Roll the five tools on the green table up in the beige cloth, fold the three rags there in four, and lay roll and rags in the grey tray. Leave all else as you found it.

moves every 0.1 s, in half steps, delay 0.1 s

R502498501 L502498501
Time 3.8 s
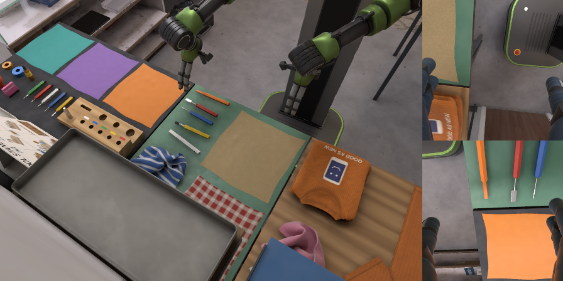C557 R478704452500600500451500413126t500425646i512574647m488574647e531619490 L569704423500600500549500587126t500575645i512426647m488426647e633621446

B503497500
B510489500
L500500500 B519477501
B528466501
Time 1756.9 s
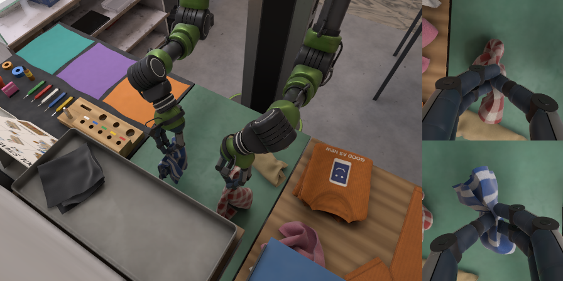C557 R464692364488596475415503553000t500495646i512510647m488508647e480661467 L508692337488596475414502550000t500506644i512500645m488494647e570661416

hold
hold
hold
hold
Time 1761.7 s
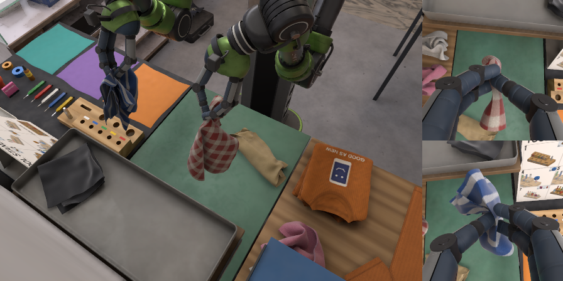C557 R441623376474583450414505551000t500495646i512510647m488508647e463650454 L495623346465580452416497555000t500505644i512500645m488494647e556650404

R461438498498498503500 L467434490498500503500
R455438493 L464434485
R451438488498498503500 L460434480498502503500
R448438486 L457434477
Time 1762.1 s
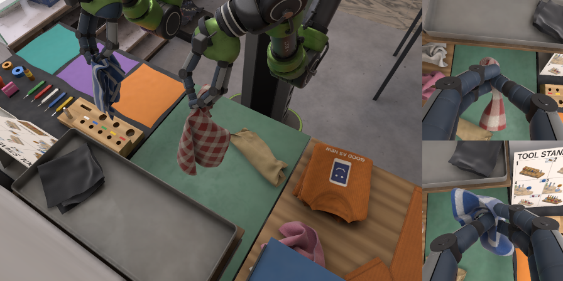C557 R433612375474582449414504551000t500495646i512510647m488508647e456642449 L488612343464579451416496555000t500505644i512500645m488494647e549642397

R451440485 L458436476498500503500
R466456492497500500500 L472454484498500503500
L486476492
hold
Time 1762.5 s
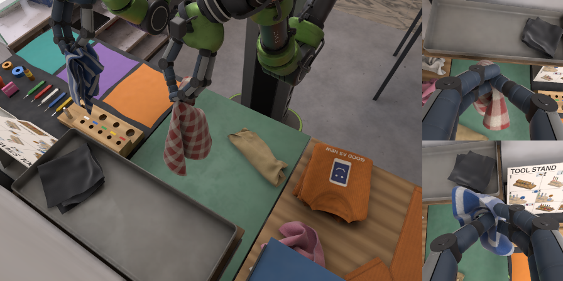C557 R426605373474581448414504550000t500495646i512510647m488508647e450635445 L482604340463578450417496555000t500505644i512500645m488494647e544635393

R503496502499500502500
hold
hold
B500501500
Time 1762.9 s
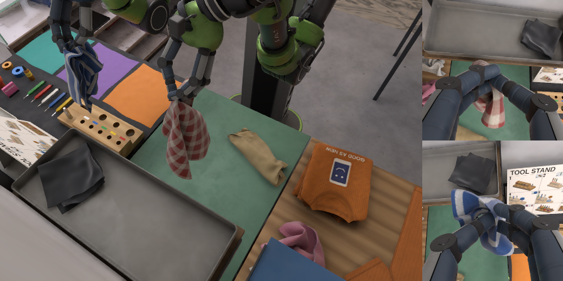C557 R426604373473581447414504550000t500495646i512510647m488508647e450636445 L482604340463578450417496555000t500505644i512500645m488494647e544635393

B500510500
B500525500
L510498500500500500500 B500538500
B500542500
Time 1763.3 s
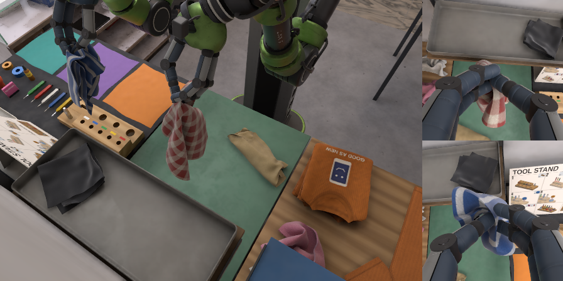C557 R432605370474581447414505550000t500495646i512510647m488508647e458636441 L488603337463578450417497555000t500505644i512500645m488494647e552635389

B500536501
B500520500
hold
hold
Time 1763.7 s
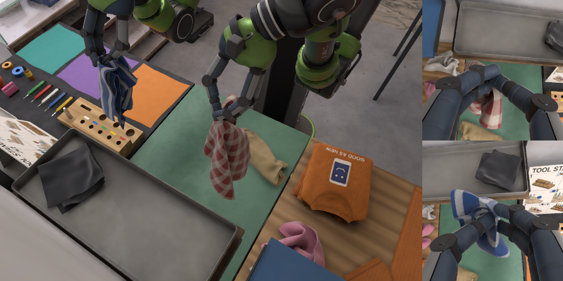C557 R446604362472581448414503550000t500495646i512510647m488508647e466636436 L502604329462578450417495555000t500505644i512500645m488494647e561635384

hold
hold
L519500492
hold
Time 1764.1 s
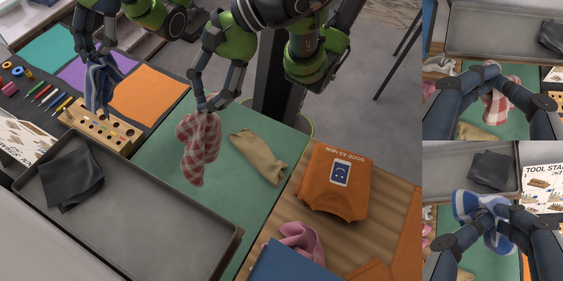C557 R441605365473581447414504550000t500495646i512510647m488508647e465636437 L497603332463578450417497555000t500505644i512500645m488494647e560635385

hold
hold
hold
hold
